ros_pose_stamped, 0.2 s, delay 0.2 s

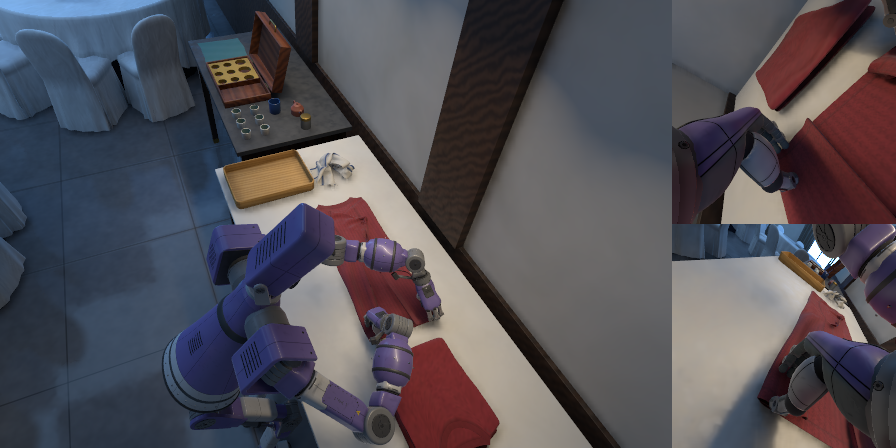R 439 -71 26, 0 0 -100, 1 100 0, 40, tips 15 20 124, 21 74 126, 4 74 125, -13 75 122. L 661 -74 24, 24 0 -97, 1 100 0, 39, tips 15 -20 124, 21 -74 125, 4 -75 125, -13 -75 122. Base. Camera -18 -681 1416, 29 60 -75, 92 -39 4
right_pose: {position: {x: 0.4392, y: -0.0713, z: 0.0259}, orientation: {x: -0.003, y: -1.000, z: 0.000, w: 0.001}}
right_gripper: {position: 0.0396}
right_thumb: {thumb_x: 0.0150, thumb_y: 0.0197, thumb_z: 0.1244}
right_index: {index_x: 0.0211, index_y: 0.0740, index_z: 0.1257}
right_middle: {middle_x: 0.0041, middle_y: 0.0744, middle_z: 0.1253}
right_ring: {ring_x: -0.0128, ring_y: 0.0750, ring_z: 0.1219}
left_pose: {position: {x: 0.6611, y: -0.0739, z: 0.0236}, orientation: {x: 0.003, y: 0.993, z: -0.001, w: 0.118}}
left_gripper: {position: 0.0394}
left_thumb: {thumb_x: 0.0150, thumb_y: -0.0197, thumb_z: 0.1241}
left_index: {index_x: 0.0209, index_y: -0.0736, index_z: 0.1252}
left_middle: {middle_x: 0.0040, middle_y: -0.0745, middle_z: 0.1251}
left_ring: {ring_x: -0.0126, ring_y: -0.0749, ring_z: 0.1220}
base: {forward: 0.0000, left: 0.0000, turn_left: 0.000}

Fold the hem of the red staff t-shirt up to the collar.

right_pose: {position: {x: 0.4393, y: -0.0713, z: 0.0203}, orientation: {x: -0.003, y: -1.000, z: 0.000, w: 0.001}}
right_gripper: {position: 0.0391}
right_thumb: {thumb_x: 0.0151, thumb_y: 0.0196, thumb_z: 0.1245}
right_index: {index_x: 0.0211, index_y: 0.0733, index_z: 0.1252}
right_middle: {middle_x: 0.0040, middle_y: 0.0744, middle_z: 0.1253}
right_ring: {ring_x: -0.0129, ring_y: 0.0748, ring_z: 0.1219}
left_pose: {position: {x: 0.6618, y: -0.0744, z: 0.0187}, orientation: {x: 0.003, y: 0.993, z: -0.001, w: 0.119}}
left_gripper: {position: 0.0396}
left_thumb: {thumb_x: 0.0152, thumb_y: -0.0195, thumb_z: 0.1242}
left_index: {index_x: 0.0208, index_y: -0.0740, index_z: 0.1253}
left_middle: {middle_x: 0.0039, middle_y: -0.0745, middle_z: 0.1246}
left_ring: {ring_x: -0.0126, ring_y: -0.0747, ring_z: 0.1220}
